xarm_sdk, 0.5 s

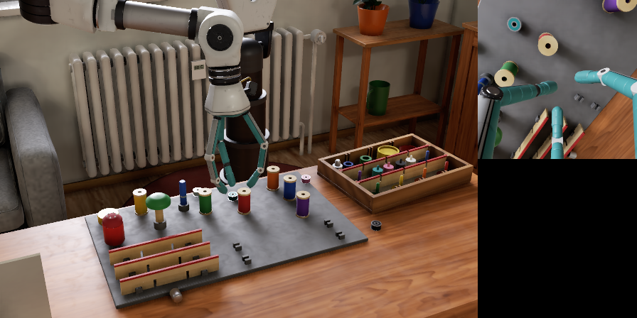R 506 -331 944, 13 0 -99, 99 -9 13, 34, tips 0 -7 200, 28 16 200, -27 16 199. Base. Camera 1405 -830 1534, -77 44 -46, 50 87 -1
arm.set_servo_cartesian([505.9, -331.0, 944.2, 172.4, -0.6, 84.9])
arm.set_gripper_position(163)
arm.move_thumb(0.0, -6.5, 199.8)
arm.move_index(27.7, 15.8, 199.6)
arm.move_middle(-26.8, 15.7, 199.3)
base.move(0.0, 0.0, 0.0)

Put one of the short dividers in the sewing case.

arm.set_servo_cartesian([512.3, -472.3, 946.9, 176.7, 0.1, 83.3])
arm.set_gripper_position(161)
arm.move_thumb(0.0, -6.5, 199.9)
arm.move_index(28.0, 16.0, 199.8)
arm.move_middle(-27.5, 16.3, 199.2)
base.move(0.0, -0.1, 0.0)
